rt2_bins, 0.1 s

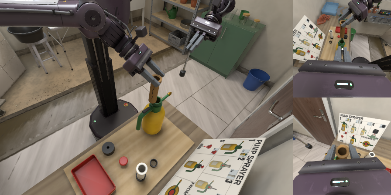R 543 -32 393, 71 41 -58, 50 -86 0, 42. L 509 164 432, 11 -81 -57, -99 -13 0, 7. Base. Camera 801 -316 729, -48 44 -76, 62 78 7

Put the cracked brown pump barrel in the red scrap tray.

0 131 110 128 128 128 123 181 128 128 128 128 128 128 255 128 128 128
